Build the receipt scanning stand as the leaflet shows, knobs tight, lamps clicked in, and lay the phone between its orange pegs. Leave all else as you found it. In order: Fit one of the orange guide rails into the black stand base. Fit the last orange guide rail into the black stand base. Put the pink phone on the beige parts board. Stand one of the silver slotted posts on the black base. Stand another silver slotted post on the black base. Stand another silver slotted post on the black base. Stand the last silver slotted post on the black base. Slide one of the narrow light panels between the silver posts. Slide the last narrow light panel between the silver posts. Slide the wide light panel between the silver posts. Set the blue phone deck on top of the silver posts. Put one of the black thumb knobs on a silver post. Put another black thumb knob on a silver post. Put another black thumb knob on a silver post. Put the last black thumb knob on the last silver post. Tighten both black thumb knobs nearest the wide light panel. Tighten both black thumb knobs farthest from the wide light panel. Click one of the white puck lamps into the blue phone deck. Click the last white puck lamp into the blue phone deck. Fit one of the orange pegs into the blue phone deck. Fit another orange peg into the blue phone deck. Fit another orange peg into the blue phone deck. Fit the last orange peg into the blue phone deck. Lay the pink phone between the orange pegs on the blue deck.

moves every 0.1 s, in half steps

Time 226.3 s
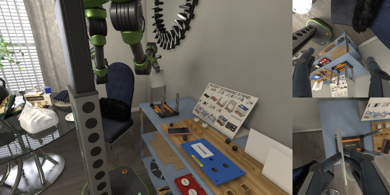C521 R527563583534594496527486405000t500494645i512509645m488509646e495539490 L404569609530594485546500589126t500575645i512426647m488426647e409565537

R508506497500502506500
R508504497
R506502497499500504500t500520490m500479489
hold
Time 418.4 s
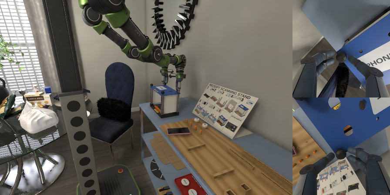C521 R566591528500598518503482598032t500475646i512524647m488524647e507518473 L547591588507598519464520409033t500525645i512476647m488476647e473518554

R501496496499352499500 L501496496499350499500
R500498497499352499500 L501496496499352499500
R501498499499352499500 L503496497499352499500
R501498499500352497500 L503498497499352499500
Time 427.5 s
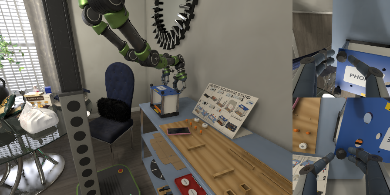C521 R566591529487598513432482571033t500474646i512525646m488524647e503524470 L547591588491598519540521411032t500525645i512476647m488476647e468523553

R500498500500352497500 L501498499500352497500
R500498500501354499500 L501498501500352497500
R500498500501356499500 L501500499500354497500
R500502500501376499500 L503502500500374497500
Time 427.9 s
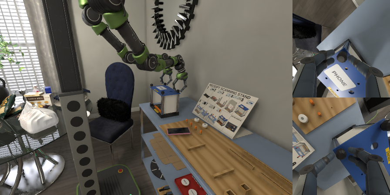C521 R566591529481598500402481503033t500474646i512525646m488524647e499528466 L547591589481598507592520466032t500525645i512476647m488476647e465527550

R503504500503400497500 L501504499500398497500
R501504499503436497500 L501504499501434496500
hold
R499500499501486499500 L497500497501486499500
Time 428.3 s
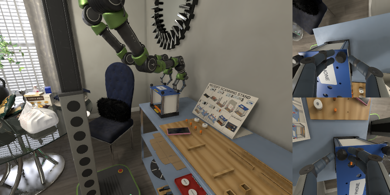C521 R566592529484598493410482460033t500474646i512525646m488524647e499530464 L547592589481598498598519509032t500525645i512476647m488476647e463529548

L497498497
R497498497500498500500
hold
hold
Rt500504500i500496500m500495500 Lt500496500i500504500m500505500
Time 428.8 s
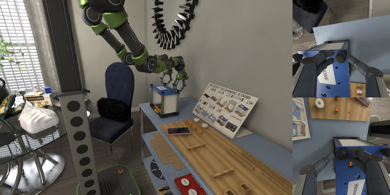C521 R566592529484598493411483458033t500474646i512525646m488524647e498530464 L547592589481598498598519511032t500525645i512476647m488476647e463529548

Rt500505500i500495500 Li500505500
Rt500505500i500495500m500495500 Lt500496500i500505500m500506500
Rt500505500i500495500m500495500 Lt500496500i500505500m500506500
Rt500505500i500495500m500495500 Lt500496500i500505500m500506500
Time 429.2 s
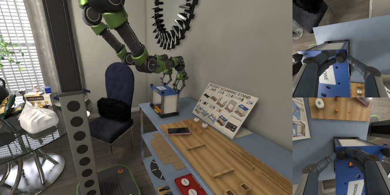C521 R566592529484598493411483458022t500480646i512519647m488519647e498530464 L547592588481598498598519511022t500520645i512481647m488482647e463529548

Rt500501500i500495500m500494500 Lt500501500i500505500m500501500
Rt500505498i500497499m500496498 Lt500496499i500503499m500504499
Rt500515494i500490496m500489495 Lt500485494i500510496m500512495
Rt500524488i500484493m500483492 Lt500476489i500517493m500519492
Rt500526487i500481492m500480492 Lt500475488i500519492m500520491
